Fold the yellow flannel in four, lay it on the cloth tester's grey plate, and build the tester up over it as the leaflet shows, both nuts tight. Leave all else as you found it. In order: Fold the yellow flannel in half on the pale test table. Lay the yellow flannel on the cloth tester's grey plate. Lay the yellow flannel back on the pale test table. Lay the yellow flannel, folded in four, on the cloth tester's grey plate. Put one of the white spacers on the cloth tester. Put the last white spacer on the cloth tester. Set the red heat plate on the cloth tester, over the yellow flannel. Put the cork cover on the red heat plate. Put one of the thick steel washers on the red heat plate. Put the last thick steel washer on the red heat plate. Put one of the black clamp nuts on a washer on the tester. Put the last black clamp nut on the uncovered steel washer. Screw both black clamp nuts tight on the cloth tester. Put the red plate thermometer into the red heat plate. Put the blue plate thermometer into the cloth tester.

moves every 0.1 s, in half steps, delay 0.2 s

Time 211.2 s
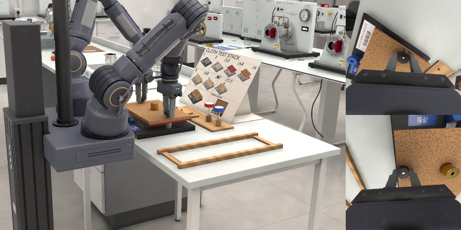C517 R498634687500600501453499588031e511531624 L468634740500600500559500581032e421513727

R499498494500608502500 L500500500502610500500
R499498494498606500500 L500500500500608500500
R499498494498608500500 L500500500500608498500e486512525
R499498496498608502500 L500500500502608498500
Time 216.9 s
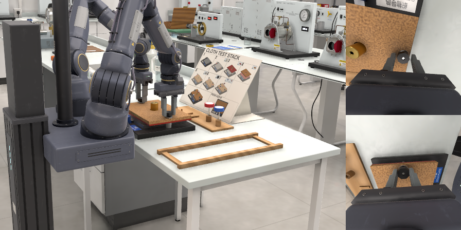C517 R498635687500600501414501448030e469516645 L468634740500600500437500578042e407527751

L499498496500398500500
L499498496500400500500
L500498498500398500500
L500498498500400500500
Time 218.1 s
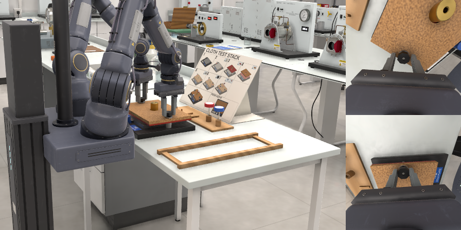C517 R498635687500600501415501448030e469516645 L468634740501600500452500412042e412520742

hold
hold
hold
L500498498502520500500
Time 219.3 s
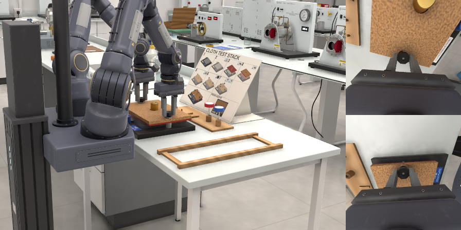C517 R498635687500600501415501448030e469516645 L468634740500600500429500430031e411521743

hold
R500498498500500500513 L500498498500496500513
hold
hold
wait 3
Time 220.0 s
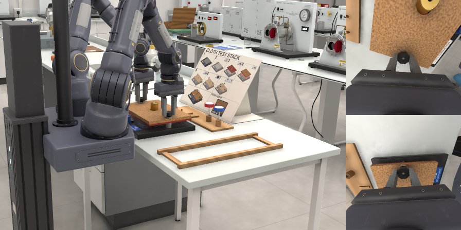C517 R498635687500600501415501448037e469516645 L468634740500600499430500429032e411521743

R500492498 L499492496
R500470498 L499470496
R505452495500494500500 L511450494500502500512
R520454486500480500500 L544448486502506500500
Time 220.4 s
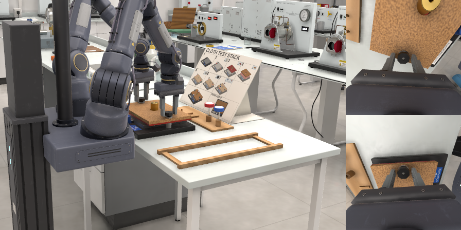C517 R498634687500600501415501448043e468516645 L468634740500600499431500428043e411521743

R535472479500468500500 L579460475500510500500
R543488478500462500500 L600478469500510500500
R541494480500460500500 L606490468500510500500
R539496479500462500500 L606494468500512500500
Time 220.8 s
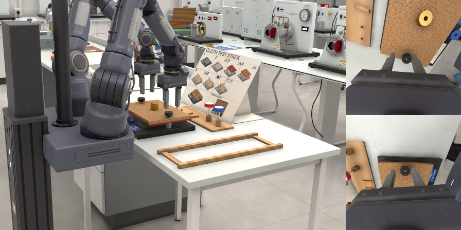C517 R502626685500600501422501437043e470513638 L477624737501600500428500431053e413520741

R537496479500462500500 L606494468500512500500
R537496479500460500500 L606496468502512500500
R537496479500460498500 L608496468502512500500
R537496481500462498500 L604496469500512498500
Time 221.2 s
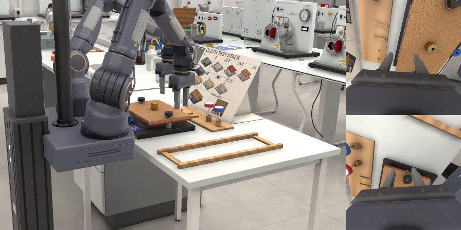C517 R511625681500600501443501417043e477513634 L500623731500600499422499437055e432527744

R537496481500460500500 L606498468500512498500
R537496481500462500500 L604504471502512498500e587560474
R535496481500462500500 L595508472502510500500
R535496481500460500500 L572512481500508500500
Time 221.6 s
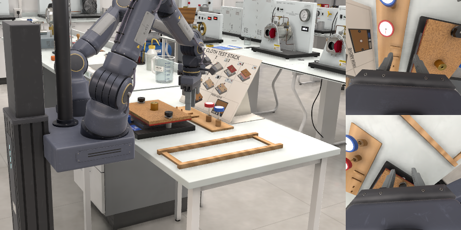C517 R519624677500600501471501404043e483514630 L523622724500600499417500445055e451537739

R537496479500460498500 L546514487
R535494481500462498500 L519508494502502498500
R537494481500460500500
R537496481500460500500
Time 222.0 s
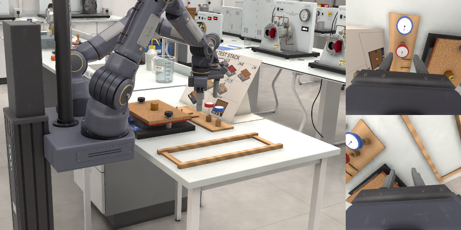C517 R527624673500600501500501400043e488515626 L540625719499600500414499450055e465548733

R539498481500462500500
R537496481500462500500
R537496479500464498500
R530496484500472498500
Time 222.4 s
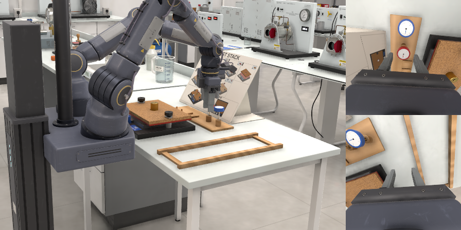C517 R536623669500600501529501404043e494517622 L540625719500600501413500450055e465548733

R518498488500482500500
R508498497500492500500
hold
hold
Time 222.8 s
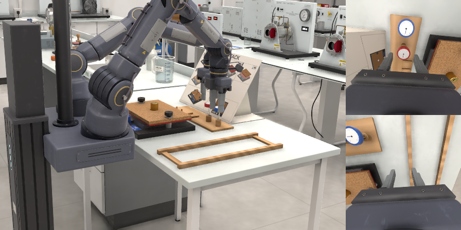C517 R543623665500600500548501413043e497518619 L540625719500600501413500450055e465548733

R498498498
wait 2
R496498501 L498498500
L498498502
hold
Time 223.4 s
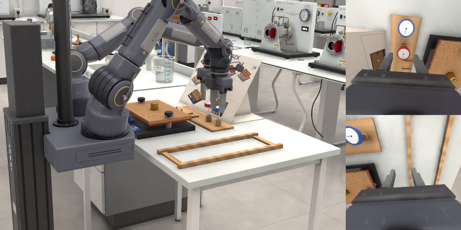C517 R543623665500600500549500413043e497518619 L540625719500600500413500450055e465548733

hold
hold
L495516497
L495534497498502498500
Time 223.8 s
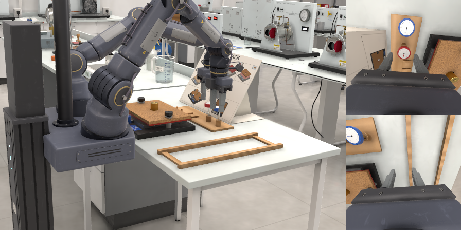C517 R543622665500600500549500413043e497518619 L540625720500600500413500450055e465548733

L496538499
L498530498500500500500
R498498500 L498516498
hold
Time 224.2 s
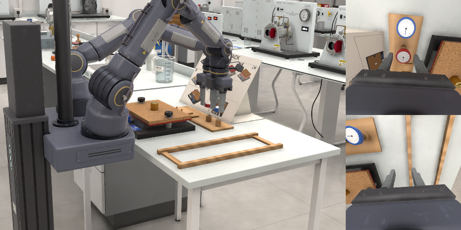C517 R543622665500600500549500413043e497518619 L540632719500600499413500451055e466550734

hold
L498498498500500500477
hold
hold
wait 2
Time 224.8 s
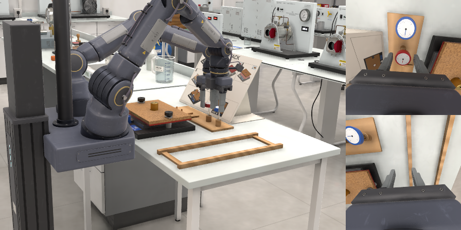C517 R543622666500600500549500413043e497518620 L540634719500600500413500451055e466551734

hold
L498494500
L498476500
L498450500
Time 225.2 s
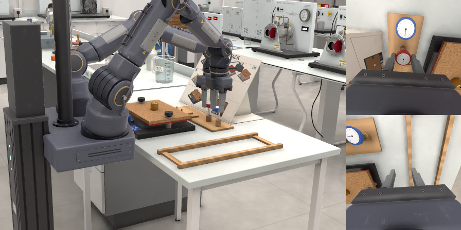C517 R543622666500600500549500413043e497518620 L540634719500600500413500451040e466551734

L498422498
L493404497
L473406497500494500500
R498498502500498500512 L446422496500486500500
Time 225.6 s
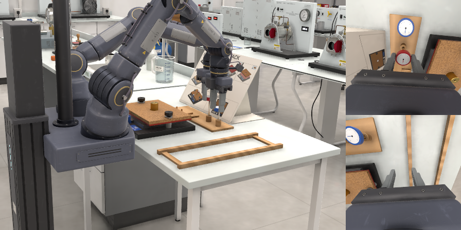C517 R543622666500600500549500413043e497518620 L540624719500600500413500450040e464547733

R499492518500494500500 L417452491500478500500
R503488538500490500500 L398482488500474500500e419444525
R508488566500484500500 L390498490498472500500
R512492585500478500500 L390500490498472500500
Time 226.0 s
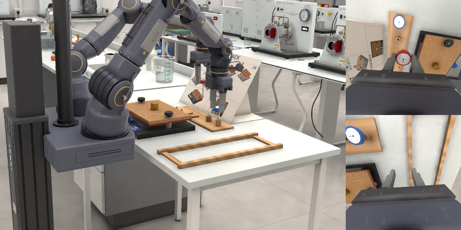C517 R543622667500600500551500414044e497519620 L530608718501600500418501443040e453535733

R512500595500476498500 L388500488498470502500
R510508596500476498500 L390500488500472502500
R511514592500476500500 L394506487500472502500
R512518585502476500500 L398512488500474500500
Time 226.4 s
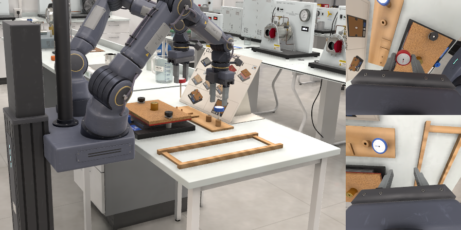C517 R546621684500600500563500422055e501525631 L506607716501600500432500427040e434523736

R508518564502482500500 L421514492498480500500
R504514544502488500500 L446512492498486502500
R504508522 L473508495500492502500
R501502504
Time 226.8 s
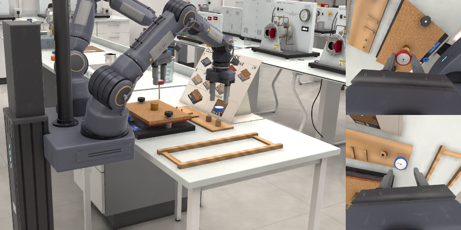C517 R548624702500600500575500434055e505535643 L486610714501600500447500415040e418516733

hold
hold
hold
L500502498
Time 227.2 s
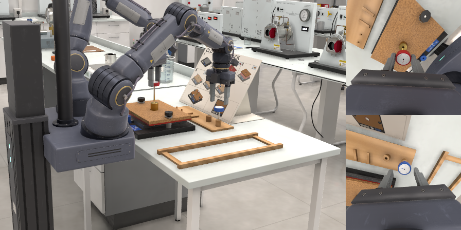C517 R548626705500600500576501435055e506537645 L483611714500600500450500413040e416515732

L500506498
L500508498
L500508500
L500508500
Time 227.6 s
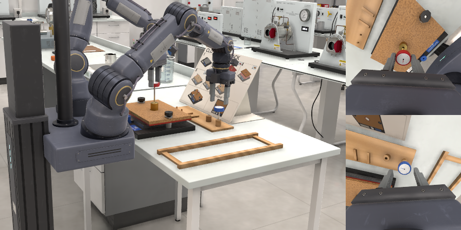C517 R548625705500600501576501435055e506537645 L483612714500600500450500414040e416515732

L500508498
hold
hold
hold
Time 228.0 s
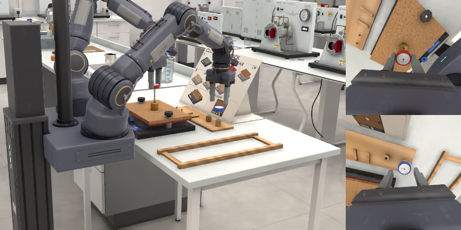C517 R548625705500600501576501435055e506537645 L483614714500600500450500414040e418516733

R501516496498500498500
R501534494
R501538494
R499530496500500500477 L498500498
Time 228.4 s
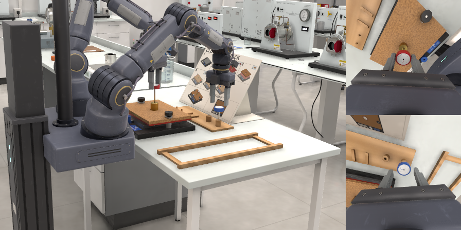C517 R549628704500600499576499435055e506538646 L483614714500600500450500414040e418516733

R500516498 L498512498
R498500498 L498524498
R500476498 L500532498
R498450498 L500534498
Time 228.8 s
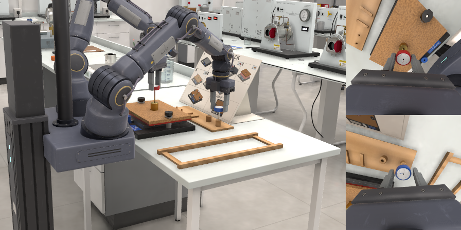C517 R549633704500600499576499435043e507540647 L483616714500600500450500414040e418516733

R498422498 L500528498
R494402499 L498518500500500500517
R473406497500498500500
R448420495 L498498498
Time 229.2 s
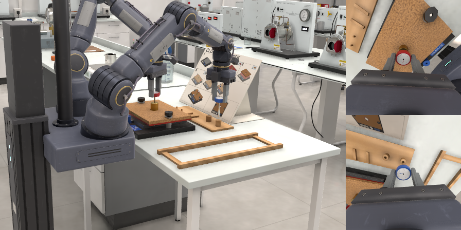C517 R549621704500600500576499435040e505536645 L483622714500600500450500414040e422518735

R419452493500496500500 L498478498
R401482490500494500500 L494458503
R392498489500494500500 L479452528500492498500
R393498491500494502500 L460460556500482500500
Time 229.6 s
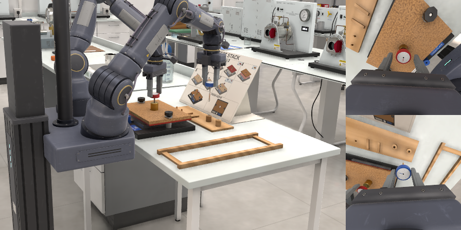C517 R536608703501600500578499437040e498526640 L483620714500600500450500414057e422518735

R391498492500494502500 L447472575500476500500
R393500491500494500500 L442482582500474500500
R395500491500494500500 L442486584500474500500
R395498491498494502500 L442488584500474500500
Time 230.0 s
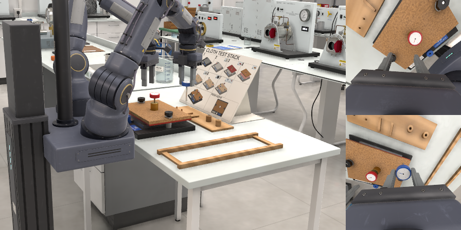C517 R512608702501600500581500441040e488518635 L474612727501600499462500408057e408514732

R390498490498494502500 L440488584502472502500
R393500491500496500500 L442488582502474502500
R392498489500496500500 L442486582500474500500
R390498490500494500500 L444486580500476500500
